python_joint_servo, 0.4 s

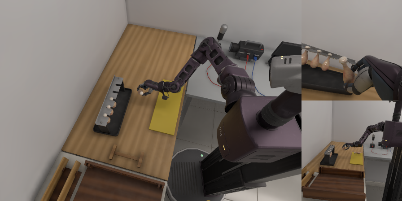R joints 12 80 -61 115 -44 -54 148, 449 -358 1001, 67 11 -74, 69 -47 55, 17, tips 12 19 104, 13 60 105, 6 38 53, -9 35 47, -18 35 43. Torso joints 805. Base. Camera 401 222 1856, -1 -52 -85, -100 0 1
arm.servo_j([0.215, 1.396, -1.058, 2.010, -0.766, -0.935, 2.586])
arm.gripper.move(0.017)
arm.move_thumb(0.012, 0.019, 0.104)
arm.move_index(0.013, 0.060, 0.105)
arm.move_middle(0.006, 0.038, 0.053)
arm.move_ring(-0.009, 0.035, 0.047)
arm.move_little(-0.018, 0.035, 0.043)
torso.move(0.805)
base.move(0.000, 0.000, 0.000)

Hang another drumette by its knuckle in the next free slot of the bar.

arm.servo_j([0.349, 1.122, -0.964, 1.860, -0.367, -1.028, 2.678])
arm.gripper.move(0.002)
arm.move_thumb(0.013, 0.027, 0.103)
arm.move_index(0.013, 0.051, 0.103)
arm.move_middle(0.006, 0.038, 0.052)
